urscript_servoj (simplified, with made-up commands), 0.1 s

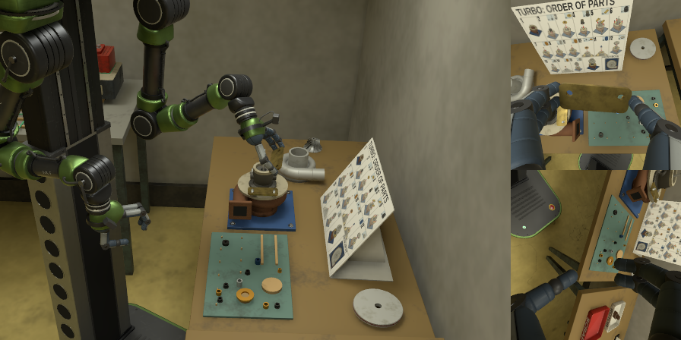R joints -3 -41 142 0 -102 -56, 246 -136 221, 31 56 -77, 40 66 64, 46, tips 0 -32 130, 12 31 131, -12 31 131. L joints 4 -15 143 22 -88 101, 449 247 335, 48 34 -81, 39 -91 -15, 95, tips 0 55 145, 12 -57 147, -12 -57 147. Torso joints 785. Base. Camera 1082 -1030 1184, -41 74 -53, 86 50 4
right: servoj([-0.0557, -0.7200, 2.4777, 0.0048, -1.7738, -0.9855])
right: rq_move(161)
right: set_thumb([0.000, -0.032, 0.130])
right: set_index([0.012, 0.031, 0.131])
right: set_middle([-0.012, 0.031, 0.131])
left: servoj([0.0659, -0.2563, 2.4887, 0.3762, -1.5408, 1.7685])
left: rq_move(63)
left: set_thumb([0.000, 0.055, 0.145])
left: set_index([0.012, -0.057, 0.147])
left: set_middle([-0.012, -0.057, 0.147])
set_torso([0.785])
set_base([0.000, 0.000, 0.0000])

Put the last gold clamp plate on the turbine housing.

right: set_index([0.012, 0.032, 0.131])
left: servoj([0.2569, -0.3033, 2.4983, 0.3541, -1.4784, 1.9477])
left: rq_move(93)
left: set_thumb([0.000, 0.043, 0.146])
left: set_index([0.012, -0.046, 0.148])
left: set_middle([-0.012, -0.046, 0.148])
set_base([0.000, 0.000, -0.0003])
